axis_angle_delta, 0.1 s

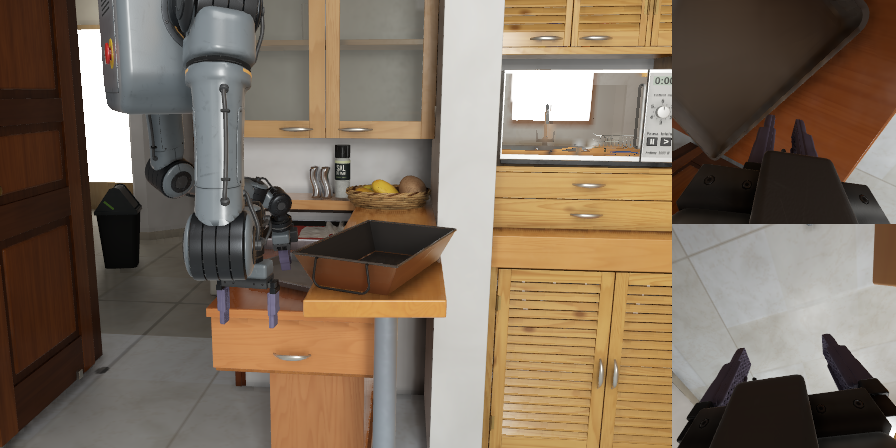R 151 30 142, 0 1 -100, 80 -60 0, 94. L 424 560 98, 20 24 -95, -38 -88 -30, 24. Base. Camera -200 -1175 597, 40 89 -20, 91 -41 0

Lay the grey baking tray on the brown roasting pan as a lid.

right position: 0.0 0.0 0.0
left position: -0.8 2.0 -0.7; rotation: 0.22 -0.03 -0.98 14.3
base: 0.0 0.0 0.0
